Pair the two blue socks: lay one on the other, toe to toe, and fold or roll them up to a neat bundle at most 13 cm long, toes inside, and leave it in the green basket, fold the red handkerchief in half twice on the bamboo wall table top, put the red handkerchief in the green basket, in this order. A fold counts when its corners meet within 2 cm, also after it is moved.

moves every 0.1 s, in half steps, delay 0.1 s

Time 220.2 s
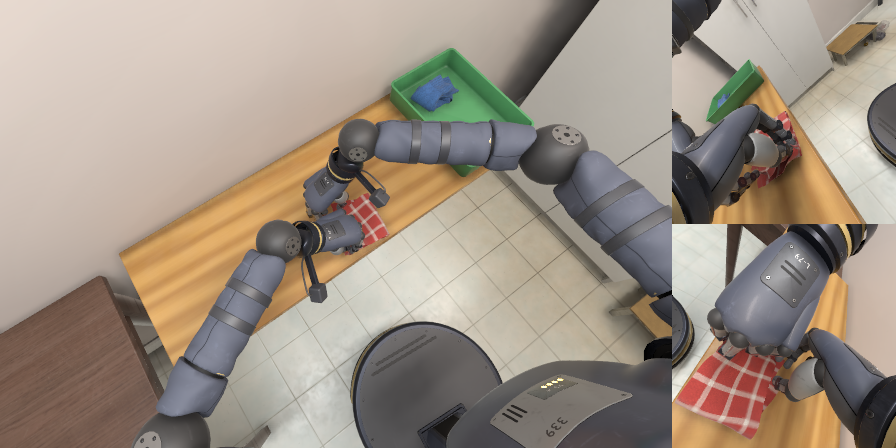C570 R498672323519598510413521456027t515526624i525569627m505566625r490541562l478540556e586613322 L507672301511599505411512455000t515456623i524450625m507451625r490457556l478458551e446623219

R501494502506500489500r500500502 L511496485
R500498500r500500502l500500502 Li498515493
Rr500500502
Rt500501501i499500499
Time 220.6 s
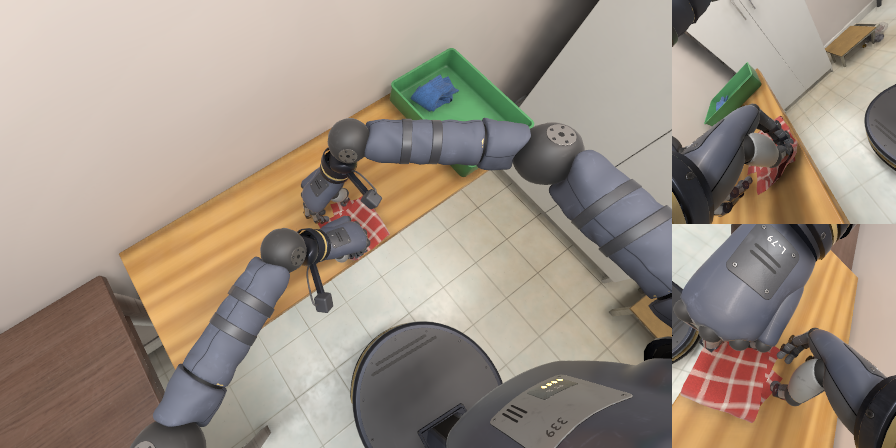C570 R498671323526596513415530457037t515520624i525573626m506573625r490541564l478540558e582610321 L509672298511599505411512455000t515456623i520448626m507452624r490457556l478458551e445623217

hold
Rl501499501 L500498500
hold
hold
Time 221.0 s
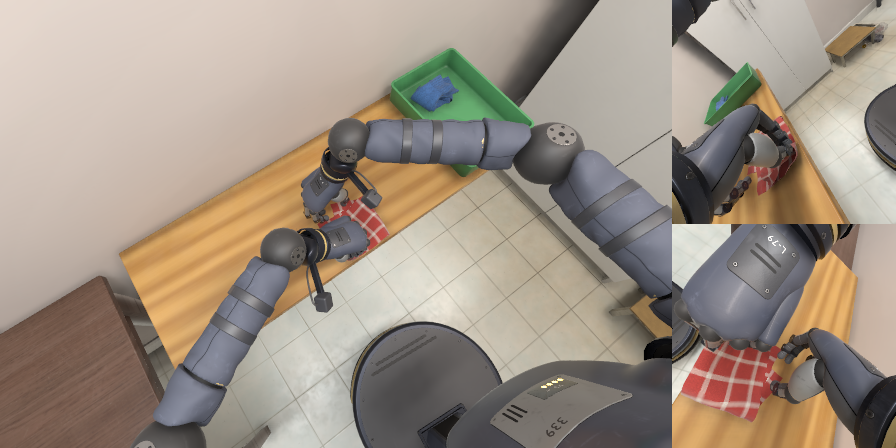C570 R498671323526596513415529457037t515521624i524573625m506573625r490541566l479539560e582610321 L508672298511599505411512455000t516457623i518448625m506453624r490457556l478458551e445623217

hold
hold
hold
Lm499507496
hold
